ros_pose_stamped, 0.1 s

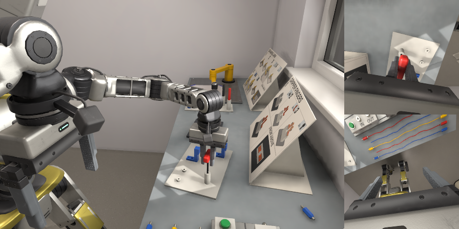R 320 -160 328, 0 0 -100, 0 -100 0, 110. L 464 262 100, 0 0 -100, -100 10 0, 17. Base. Camera 564 -375 577, -29 85 -43, 95 30 -4
right_pose: {position: {x: 0.3196, y: -0.1595, z: 0.3283}, orientation: {x: -1.000, y: 0.000, z: 0.000, w: 0.000}}
right_gripper: {position: 0.1100}
left_pose: {position: {x: 0.4643, y: 0.2616, z: 0.1001}, orientation: {x: -0.672, y: 0.741, z: 0.002, w: 0.000}}
left_gripper: {position: 0.0174}
base: {forward: 0.0000, left: 0.0000, turn_left: 0.000}

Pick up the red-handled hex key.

right_pose: {position: {x: 0.3198, y: -0.1593, z: 0.3285}, orientation: {x: -1.000, y: 0.000, z: 0.000, w: 0.000}}
left_pose: {position: {x: 0.4643, y: 0.2616, z: 0.1056}, orientation: {x: -0.672, y: 0.741, z: 0.002, w: 0.000}}
left_gripper: {position: 0.0000}
